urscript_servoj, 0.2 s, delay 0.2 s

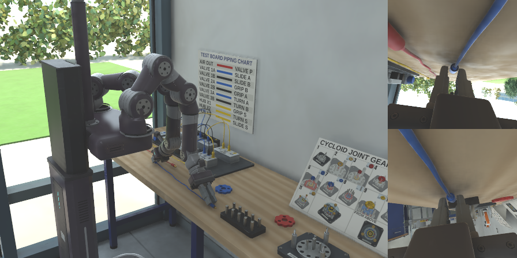R joints 0 37 85 60 -87 50 2, 290 -361 763, -6 -77 -64, 100 -8 1, 16. L joints -41 81 -2 103 -54 48 2, 327 137 764, 3 77 -64, -100 6 2, 16. Torso joints 739. Base. Camera -572 -1418 1517, 56 77 -31, 81 -59 1
servoj([-0.0025, 0.6404, 1.4764, 1.0458, -1.5099, 0.8812, 0.0361]) # right
rq_move(213) # right
servoj([-0.7082, 1.4223, -0.0302, 1.7996, -0.9419, 0.8431, 0.0349]) # left
rq_move(213) # left
set_torso([0.739])
set_base([0.000, 0.000, 0.0000])

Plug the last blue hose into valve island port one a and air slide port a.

servoj([-0.0029, 0.6793, 1.4732, 1.0145, -1.5225, 0.8765, 0.0427]) # right
rq_move(255) # right
servoj([-0.7090, 1.4496, -0.0290, 1.7693, -0.9394, 0.8452, 0.0328]) # left
rq_move(255) # left
